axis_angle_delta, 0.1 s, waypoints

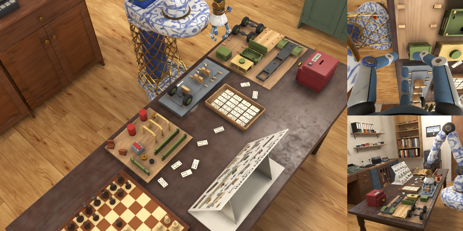R 342 9 117, 4 -1 -100, 85 -53 4, 38, tips 0 -27 146, 24 14 146, -23 14 146. Base. Camera 1174 -1209 1398, -42 42 -80, 76 65 -6

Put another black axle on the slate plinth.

position: -0.3 9.9 0.0; rotation: 0.40 -0.89 -0.23 1.5; gripper: 3.7; thumb: 0.0 0.0 0.0; index: 0.0 0.0 0.0; middle: 0.0 0.0 0.0
base: 0.0 0.1 0.0
